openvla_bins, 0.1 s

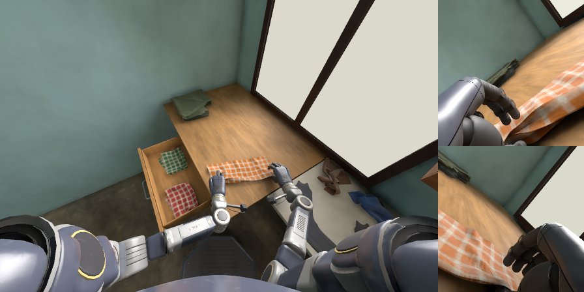R 285 143 801, -10 4 99, -13 -99 2, 27, tips 15 26 124, 21 68 125, 4 67 125, -12 68 122, -27 69 110. L 6 181 773, -3 4 100, 5 100 -4, 26, tips 15 -26 124, 23 -68 125, 6 -68 125, -10 -40 66, -22 -39 60. Base. Head 0 52. Camera 1507, 0 -62 -79

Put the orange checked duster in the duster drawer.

127 129 128 126 128 128 71 128 128 128 128 128 128 128 128 128 128 128 128 128 128 128 128 128 128 128 128 128 70 128 128 128 128 128 128 128 128 128 128 128 128 128 128 128 128 128 128 128 128
